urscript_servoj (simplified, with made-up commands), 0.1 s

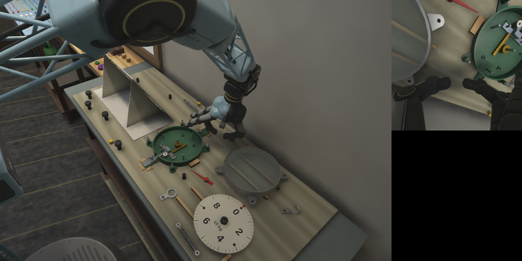R joints 37 62 39 89 -37 49 -106, 761 -120 69, -8 14 -99, -47 87 16, 23, tips 0 -24 158, 30 124 157, 0 22 160, -30 123 159. Torso joints 633. Camera 268 -573 722, 46 56 -69, 78 -63 1
servoj([0.6540, 1.0858, 0.6746, 1.5519, -0.6396, 0.8575, -1.8451])
rq_move(217)
set_thumb([0.000, -0.024, 0.158])
set_index([0.030, 0.124, 0.157])
set_middle([0.000, 0.022, 0.160])
set_ring([-0.030, 0.123, 0.159])
set_torso([0.633])

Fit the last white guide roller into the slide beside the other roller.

servoj([0.6223, 1.1542, 0.6627, 1.4039, -0.6267, 0.9000, -1.8594])
rq_move(216)
set_ring([-0.030, 0.125, 0.156])
